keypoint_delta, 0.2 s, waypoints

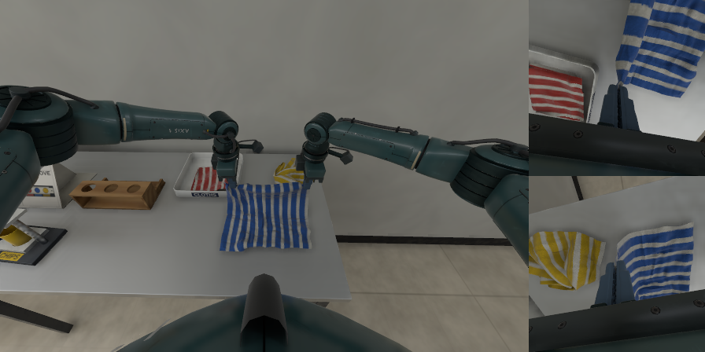R 134 448 442, 0 100 9, 0 9 -100, 2. L -99 445 444, 0 100 9, 0 9 -100, 2. Base. Head 0 43. Camera 579, 0 68 73, 100 0 0

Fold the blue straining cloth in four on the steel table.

R501511470499494526499500518 L501511470499499518499493526 B500500500
